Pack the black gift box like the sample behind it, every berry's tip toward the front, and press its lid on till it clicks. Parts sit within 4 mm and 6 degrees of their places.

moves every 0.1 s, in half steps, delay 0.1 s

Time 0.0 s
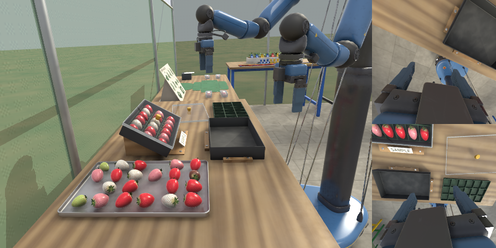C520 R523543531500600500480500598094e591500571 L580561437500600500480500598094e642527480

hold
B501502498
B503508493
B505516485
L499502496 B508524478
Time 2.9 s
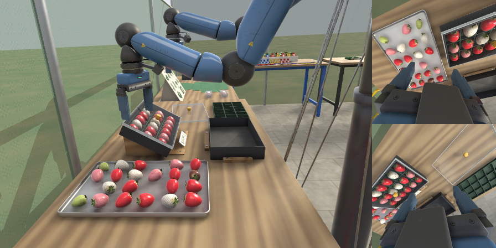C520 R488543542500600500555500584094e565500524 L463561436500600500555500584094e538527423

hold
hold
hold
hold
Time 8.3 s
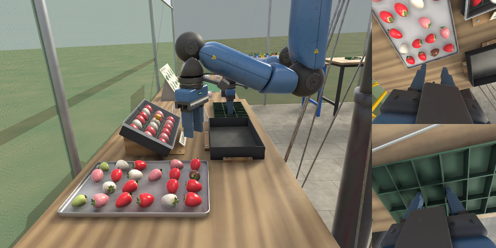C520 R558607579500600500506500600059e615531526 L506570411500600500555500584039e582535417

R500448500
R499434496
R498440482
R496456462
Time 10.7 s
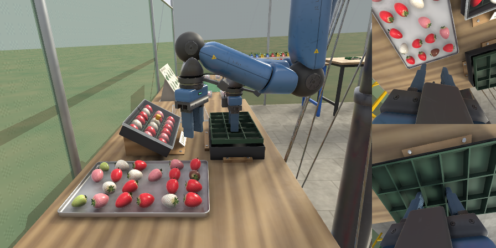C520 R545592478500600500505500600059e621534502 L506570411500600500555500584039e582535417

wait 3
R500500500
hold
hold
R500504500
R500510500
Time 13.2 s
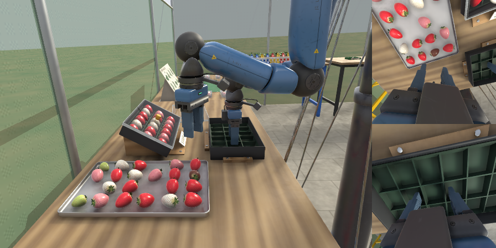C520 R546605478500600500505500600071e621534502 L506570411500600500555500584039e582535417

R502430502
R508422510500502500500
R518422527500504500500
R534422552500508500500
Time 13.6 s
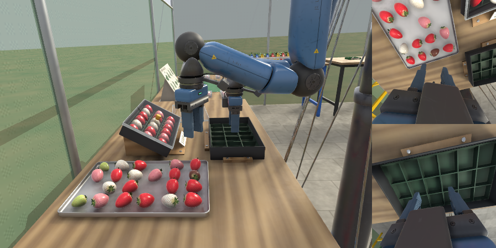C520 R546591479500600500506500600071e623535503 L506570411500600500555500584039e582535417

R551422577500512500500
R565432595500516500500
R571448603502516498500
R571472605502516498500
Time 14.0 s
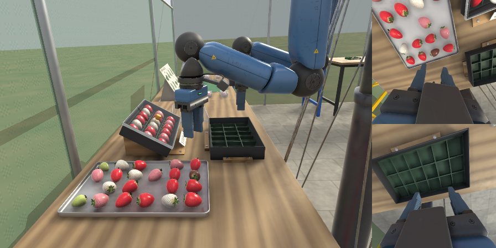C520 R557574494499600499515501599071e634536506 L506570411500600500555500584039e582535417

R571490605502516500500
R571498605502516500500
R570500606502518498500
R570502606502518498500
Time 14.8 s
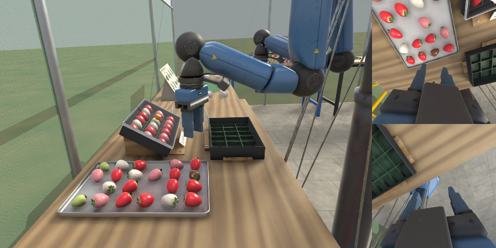C520 R588570541499600499539501592071e650534496 L506570411500600500555500584039e582535417

R570502606503516497500
R568500598502516498500
R562500589502514498500
R546502564502510498500
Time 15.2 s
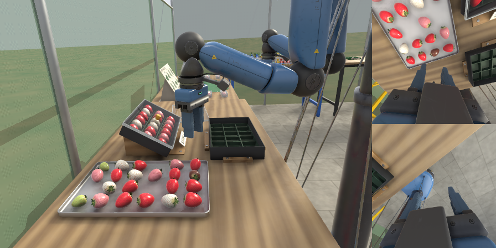C520 R603570563499600499550501587071e641535497 L506570411500600500555500584039e582535417

R531502538502506498500
R516500519
hold
hold
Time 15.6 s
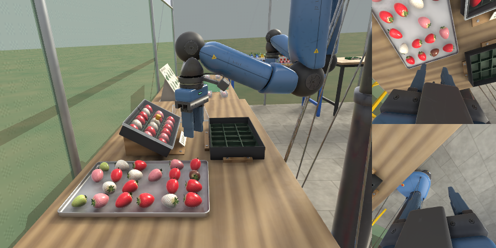C520 R610570573500600500554500584071e637535502 L506570411500600500555500584039e582535417

hold
hold
hold
R500510500e500510500 L500508500e500510500
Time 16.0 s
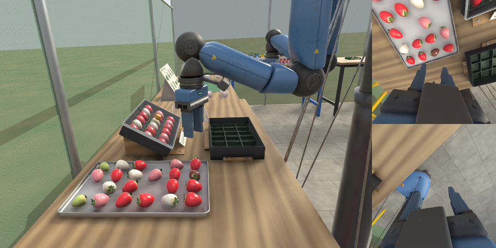C520 R610570573500600500554500584071e637535502 L506570411500600500555500584039e582535417

R500524500e500526500 L500524500e500526500
R500538500e500538498 L500540500e502538500
R500548500e502540498 L500550500e504540499
R500548500e501540496 L500548500e504540499
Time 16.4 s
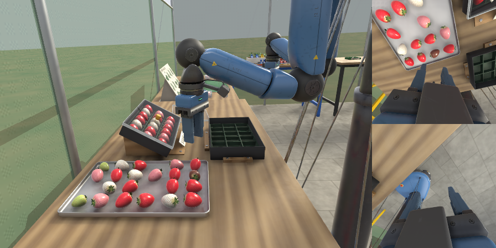C520 R610575573500600500554500584071e637540502 L506575411500600500555500584039e582540417

R500542500e500540498 L500540500e502540500
R500538500e500540500 L500538500e500540500
R500536500e500540500 L500536500e500540500
R500528500e498540502 L500528500e498540500
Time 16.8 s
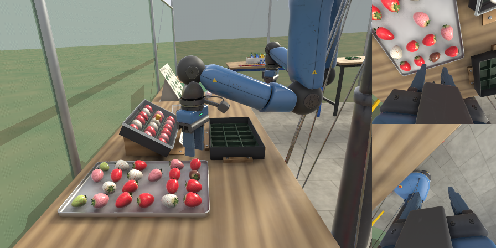C520 R610586573500600500554500584071e637549501 L506585411500600500555500584039e582549417

R500514500e498528502 L500514500e496528499
hold
hold
hold
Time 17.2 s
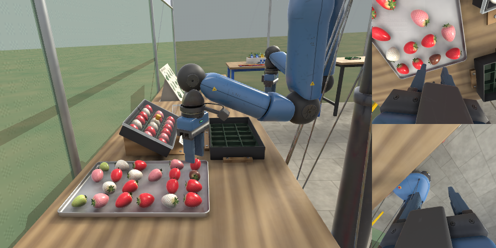C520 R610589573500600500554500584071e637555502 L506589411500600500555500584039e582555417

hold
L499504506498512500506
L499508513498528500500
L501506524500552500500
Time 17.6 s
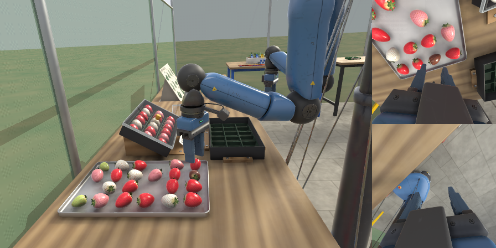C520 R610589573500600500554500584071e637555502 L506590412500600500558500582039e582555417

L502500536500574500500
L501498543500588500500
L501502545500594500500
L501516543502592500500
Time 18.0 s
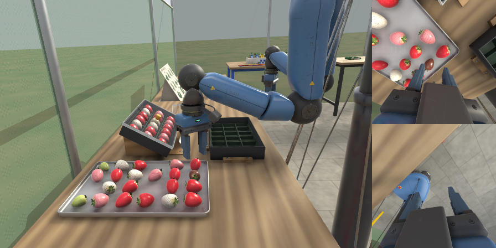C520 R610589573500600500554500584071e637555502 L506590419500600499591501542045e583555416

L500528539502582500500
L500530529500562500500
L500526518500538500500
L502516508500516500500
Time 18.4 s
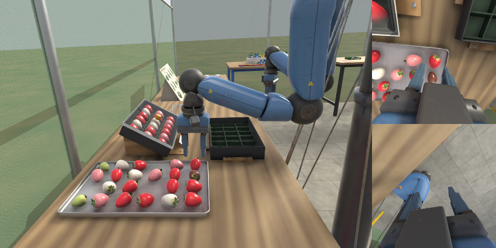C520 R610589573500600500554500584071e637555502 L506595427500600500598500482045e583555415

hold
hold
hold
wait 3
L500512500502502500500
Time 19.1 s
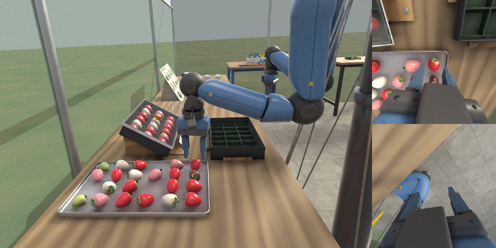C520 R610589573500600500554500584071e637555502 L506597428500600500597500475045e584555415

L500526500
L500530500
L500528500
L500520500
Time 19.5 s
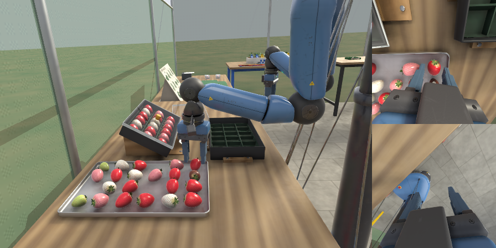C520 R610589573500600500554500584071e637555502 L506602428500600500597500474045e584555415

L500510500500500502486
L500504500
hold
hold
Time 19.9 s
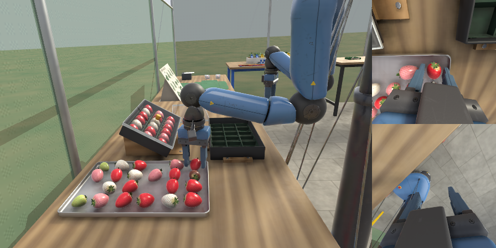C520 R610589573500600500554500584071e637555502 L506605428499600501597501474045e585555415

hold
hold
L500498500
L500486500
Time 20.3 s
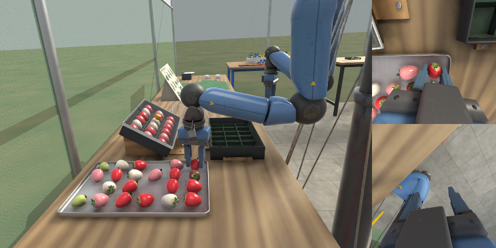C520 R610589573500600500554500584071e637555502 L506605428499600501597501474032e585555415

L500472502
L501452506500496500500
L505438513500492500500
L512446536500480498500
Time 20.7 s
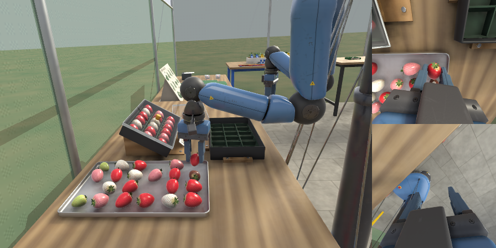C520 R610589573500600500554500584071e637555502 L506599429499600501597501475032e584555415

L519466561500464498500
L525484589500448500500
L529494608500438500500
L533500616500434500500
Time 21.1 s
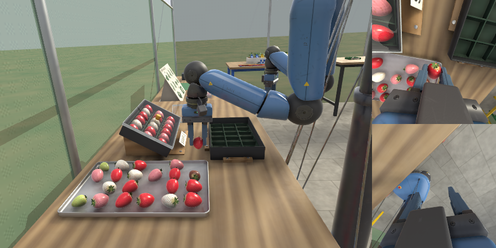C520 R610589573501600500554500584071e637555502 L510590442499600500600501501032e582555414

L533502618502432500500
L533502618502432500500
L534498620502432500500
L534496620502432500500
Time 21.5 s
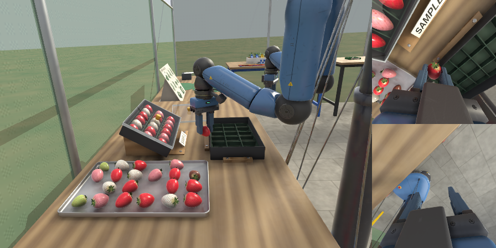C520 R610589573501600500554500584071e637555502 L518590468499600499586501550032e575555417

L533494618502432500500
L533496618502432500500
L533500618502432500500
L532506610502436500500
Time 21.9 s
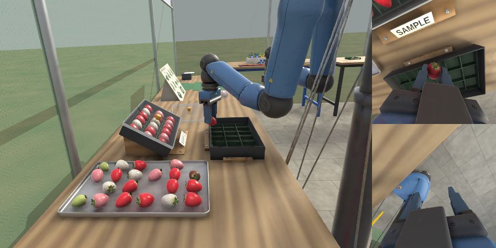C520 R610589573501600500554500584071e637555502 L525589494499600499550502587032e567554430

L529510596502444500500
L521514569502460500500
L511514543502476500500
L504510520502488500500
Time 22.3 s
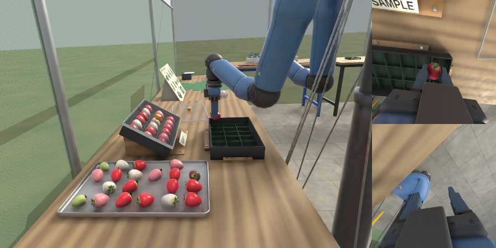C520 R610590573501600500554500584071e637555502 L531591514500600499511502599032e564550444

hold
hold
hold
hold
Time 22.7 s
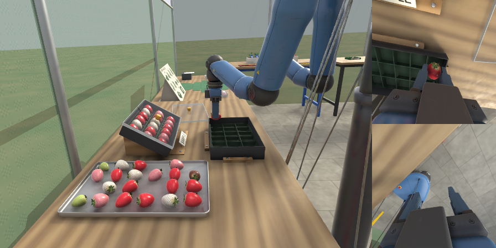C520 R610589573500600500554500584071e637555502 L532593517500600499505501600032e563549446

hold
hold
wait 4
L502516500
L502532500
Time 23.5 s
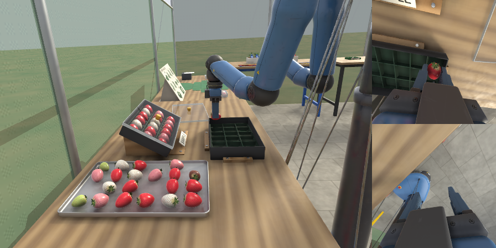C520 R610589573500600500554500584071e637555502 L532593517500600499506501600032e563549445

L502540500
L502538500502500500500
L500528500
L500518500
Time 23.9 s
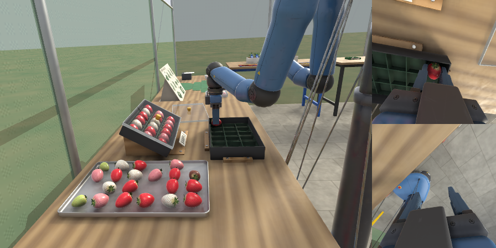C520 R610589573500600500554500584071e637555502 L532601517500600500506500600032e564550444

L500508500
L500504500500500500504
hold
hold
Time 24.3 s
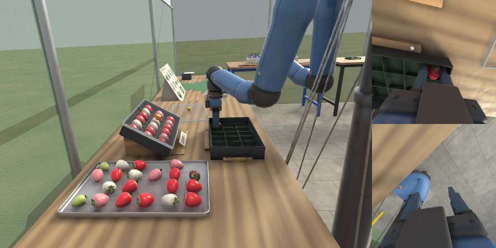C520 R610589573500600500554500584071e637555502 L532604517500600500506500600032e564550444

hold
hold
hold
L500496500
L500486500
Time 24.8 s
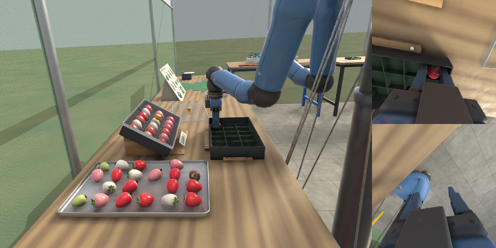C520 R610589573500600500554500584071e637555502 L532604517500600500506500600036e564550444

L500472500
L500454500
L500444498
L494454483
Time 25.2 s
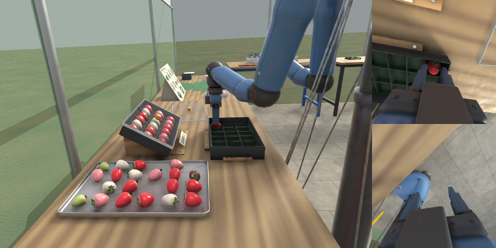C520 R610589573500600500554500584071e637555502 L532597517500600500506500600036e564550444

L484472464500500500509
L472488436
L463498412498498500500
L458500397
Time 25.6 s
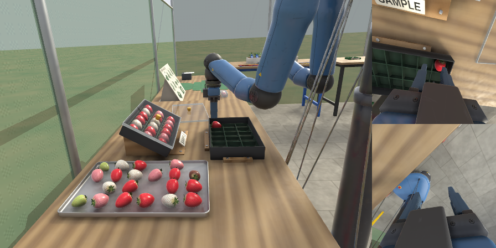C520 R610590573500600500554500584071e637555502 L529590509500600500506500600042e564551440

L454500391500498500500
L454500389
L454502387498498500500
L454502387
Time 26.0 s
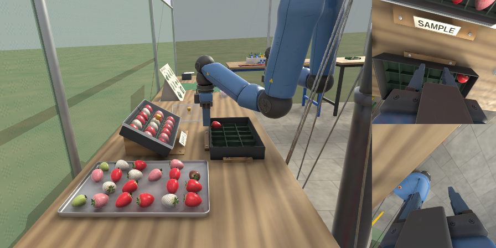C520 R610589573500600500554500584071e637555502 L519590485500600501504499600045e568554426

L454500387498498500500
L456500387
L456500387
L454502387498498500500
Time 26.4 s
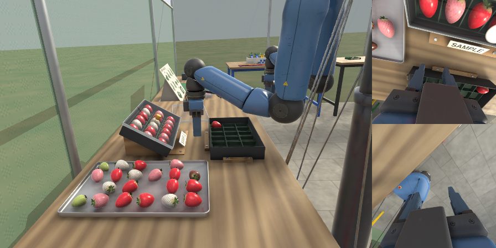C520 R610589573500600500554500584071e637555502 L509590460500600500503500600045e573555419

L450506390
L443518404498498500500
L440530421
L452530447
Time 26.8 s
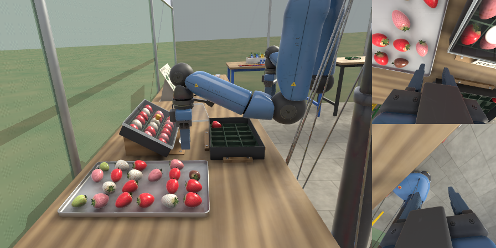C520 R610589573500600500554500584071e637555502 L498592437501600500501500600045e572555417

L467524470
L483512487
hold
L500500500
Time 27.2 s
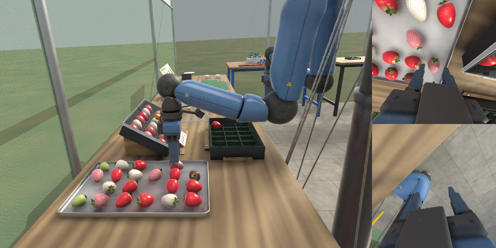C520 R610589573500600500554500584071e637555502 L490597429501600500501500600045e567555418

hold
hold
hold
hold
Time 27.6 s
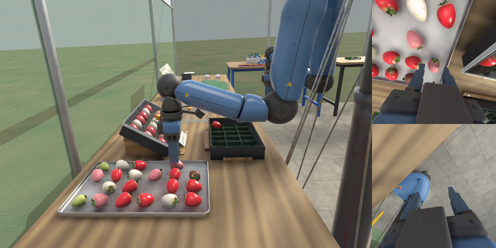C520 R610589573500600500554500584071e637555502 L490597429500600500501500600045e567555418

L500512500500496502500
L502526500500494502500
L502530500500496500500
L500526500
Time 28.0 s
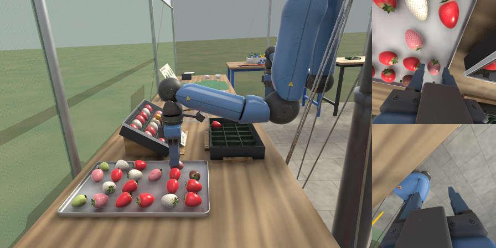C520 R610589573500600500554500584071e637555502 L490601429500600500498500600045e568555417

L500520500
L500512500500500500486
hold
hold
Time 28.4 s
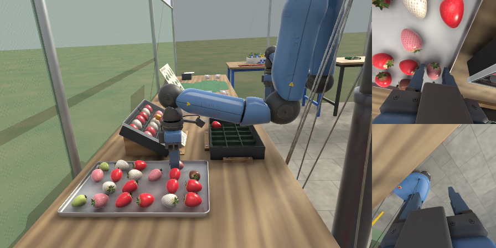C520 R610589573500600500554500584071e637555502 L490605429500600500498500600045e569555417

hold
hold
hold
L500498500
L500488500
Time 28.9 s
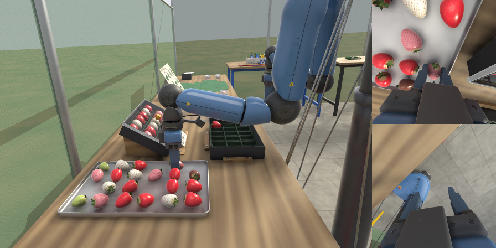C520 R610589573500600500554500584071e637555502 L490605429500600500498500600032e569555417

L500472500
L503452503
L508438510
L521446530
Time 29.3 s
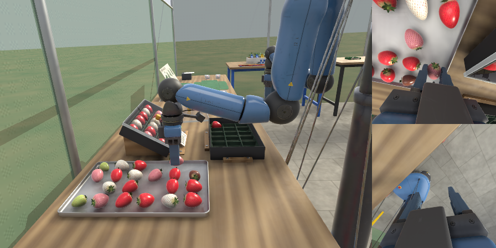C520 R610589573500600500554500584071e637555502 L490599429500600500498500600032e568555417

L536462552
L550482573500502500500
L560496591
L564500601502502500500
